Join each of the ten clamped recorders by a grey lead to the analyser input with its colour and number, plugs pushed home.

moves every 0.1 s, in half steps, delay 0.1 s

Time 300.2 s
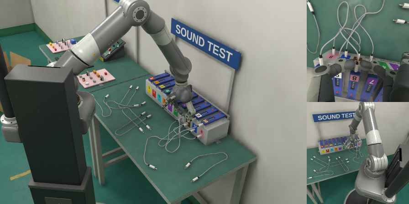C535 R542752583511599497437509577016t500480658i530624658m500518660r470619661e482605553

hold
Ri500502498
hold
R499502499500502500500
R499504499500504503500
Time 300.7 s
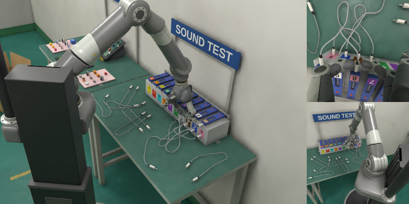C535 R542752583511599497437509578016t500479657i530623659m500519660r470624657e482605553

R496506498498504504500
R496506498499502501500
R497504500
R499502499
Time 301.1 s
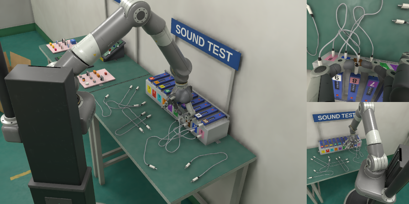C535 R541753583509599496439509578017t500479658i530623659m500519660r470624657e483606554

hold
Rt500505500i500502498m500495500
hold
Rm500495500
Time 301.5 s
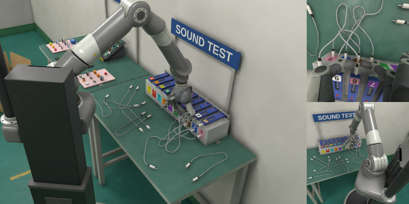C535 R541753583509599496439509579011t500482658i530622659m500516660r470624657e483606554

Rt500499500m500499499
Rt500501499i500501499m500496498r500497503
Rt500502500i500503497m500498500r500501500
Rt500501500i500502498m500498500r500500501
Rt500502499i500499500m500496499r500495504
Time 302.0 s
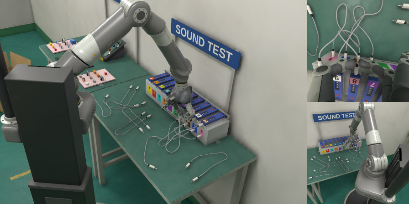C535 R541753583509599496439509579005t500484657i530621660m500512659r470624657e483606554

Rt500501500i500503497m500499500r500500499
Ri500505496m500501501r500502498
R500498500t500501501
R500494500i500505496
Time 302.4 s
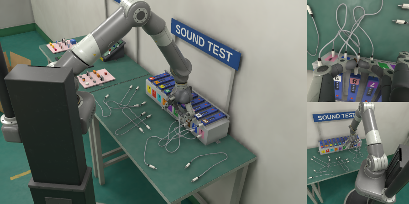C535 R541753583509599496439509579004t500485657i530621660m500511660r470624658e483606554

R500492500t500505500i500502498m500495500
Rt500505500
Rt500505500
Rt500500499m500499499
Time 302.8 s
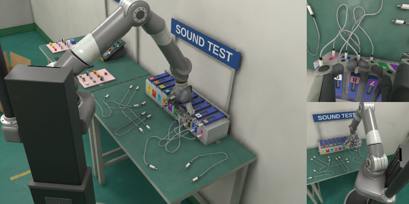C535 R541752583509599496439509579000t500488658i530622659m500509661r470625657e483605553

Rt500502498i500501499m500495497r500497503
Rt500503497i500497503m500493496r500493506
Rt500504498i500494505r500493506
R501498501i500493506m500494497r500492506
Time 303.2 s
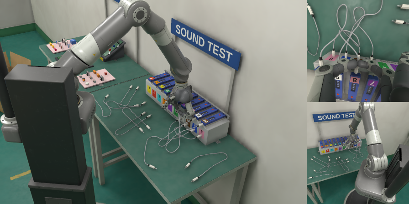C535 R541752583509599496439509579000t500488658i530620661m500509660r470621660e483605554

R503496503501498499500i500493505r500492506
R505496506503496497500i500495504r500492506
R511498509i500497502r500492505
R514498512r500492505
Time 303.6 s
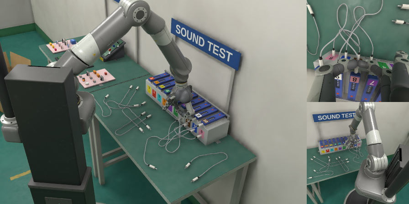C535 R541752583510599497438509578000t500488658i530610669m500509660r470612667e483605553

R515496513r500493504
R514494512r500492504
R512496510500496497500
hold
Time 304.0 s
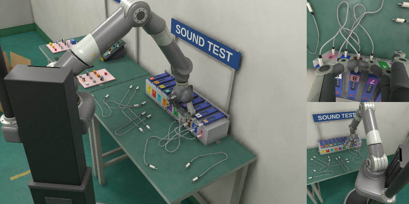C535 R542752584510599497438509578000t500487659i530608671m500509660r470603672e483606553

R514496509501498499500
hold
hold
R504496504
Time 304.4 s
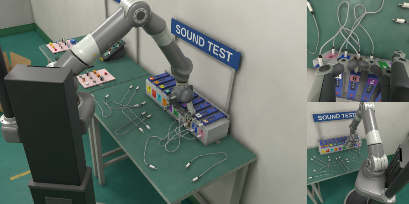C535 R542752584509599497437508577000t500487659i530607671m500509660r470600673e483606553

R497496500
R496498498
R496498498
hold
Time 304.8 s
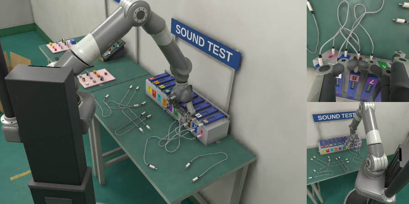C535 R542752584510599497437509577000t500487659i530607671m500508660r470600673e483605553

hold
Rt500503497i500505496m500496497r500502499
Rt500499498i500510493m500502499r500510494
Rt500494500i500517487m500508500r500519488
Rt500492500m500510500
Rt500493500i500510492r500512491
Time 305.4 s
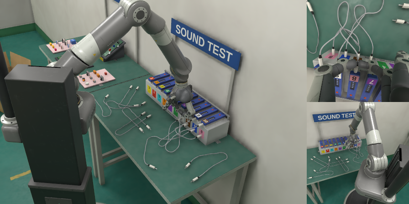C535 R541752583510599497437509577008t500483659i530619662m500514660r470616664e483605553

Rt500496499i500505496r500509493
Ri500503497
hold
Ri500503497
